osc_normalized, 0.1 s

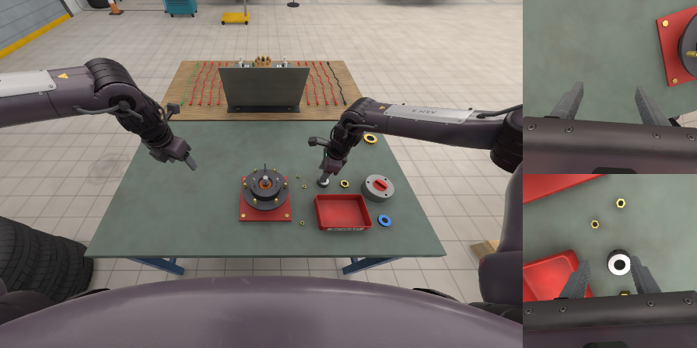R 542 -236 91, 2 10 -99, 98 -21 0, 54. L 492 248 221, 15 -7 -99, -39 -92 0, 70. Base. Head 0 55. Camera 128 0 683, 57 0 -82, 0 -100 0

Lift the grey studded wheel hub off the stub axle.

[-0.047, 0.109, 0.114, 0.067, 0.000, 0.032, 0.45, -0.008, -0.185, 0.002, -0.051, -0.050, -0.248, 0.45, 0.000, 0.000, 0.000, 0.000, 0.000]
